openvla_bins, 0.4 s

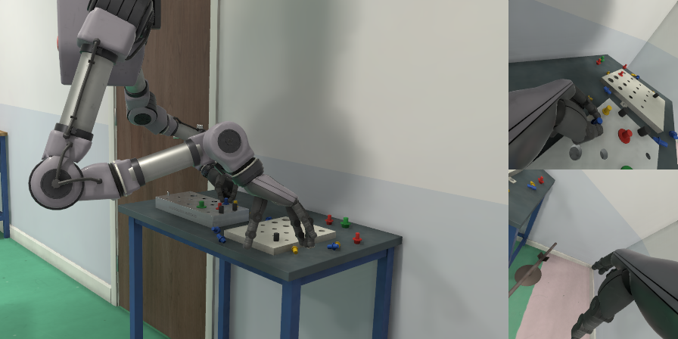R 44 142 1121, 2 100 0, 96 -1 29, 96, tips 15 -12 123, 26 105 124, 5 106 125, -16 106 122, -40 102 103. L -93 102 1914, -1 72 -70, -96 -20 -19, 3, tips 15 -33 125, 21 -57 126, 5 -45 63, -12 -43 55, -28 -40 51. Base. Camera 500, 3 -98 -18

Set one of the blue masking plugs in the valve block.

128 128 128 128 128 128 255 128 128 128 128 128 128 128 128 128 128 128 128 128 128 128 128 120 128 131 133 129 25 128 133 128 128 124 128 128 128 129 128 128 129 128 128 128 128 128 128
